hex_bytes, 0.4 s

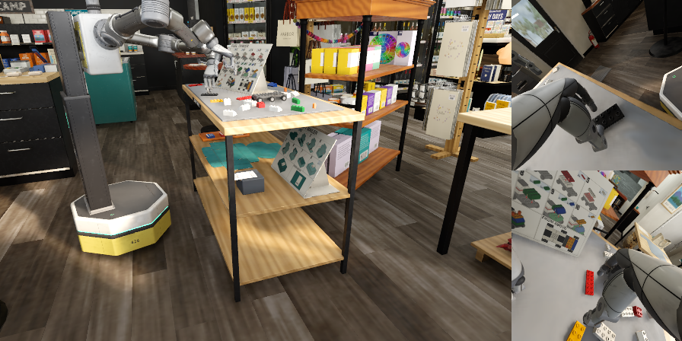R -157 176 1745, -1 100 0, 95 0 31, 55, tips 11 2 134, 16 100 136, 7 47 80, -11 44 71. L -269 290 1880, 0 100 0, 7 0 100, 18, tips 16 -27 122, 18 -75 124, 7 -47 80, -11 -43 72. Base. Camera 1167, -1 38 92, 100 2 0

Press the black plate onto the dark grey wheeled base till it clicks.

80080080080080080078180080080080080080080080080080080080080180A84F800800800E9C8137A280481384E801800800800800800800800800800
